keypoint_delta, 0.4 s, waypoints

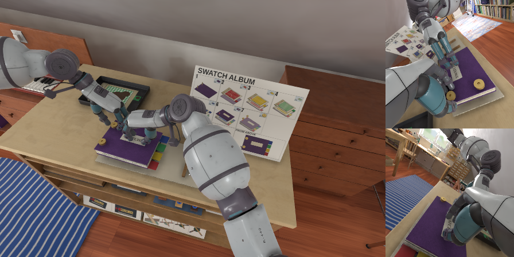R -159 573 416, -28 96 7, -93 -28 24, 26, tips 21 35 153, 30 81 154, 6 81 154. L -264 580 488, -2 100 0, -99 -2 15, 30, tips 21 -33 153, 34 -83 155, 9 -84 154. Base. Camera 672, 6 77 64, 100 -7 0

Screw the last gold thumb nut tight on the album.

R501503500503501499494498502t500497502i500501500m500501500 L499500500500501473503500525t500500500i500499500m500500500
